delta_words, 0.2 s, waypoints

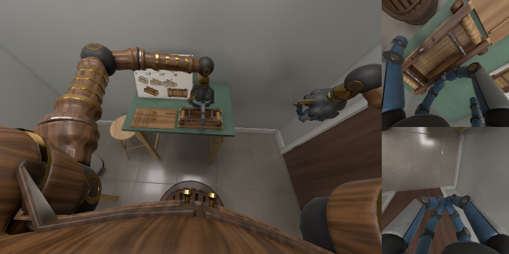R 566 514 387, 19 95 25, 71 -31 64, 5, tips 0 -13 178, 11 0 179, 0 12 178, -12 0 178. L 64 633 541, 0 100 0, -100 0 -5, 11, tips 0 15 163, 122 0 174, 0 -16 163, -121 0 175. Base. Camera 732, 0 85 52, 100 0 0

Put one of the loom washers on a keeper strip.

R right 0 close 5t500502499i496500498m500496498r503500498 L left 1 down 5 tipaway 0 close 11t500497498i500500500m500507495r500500500 B500500500
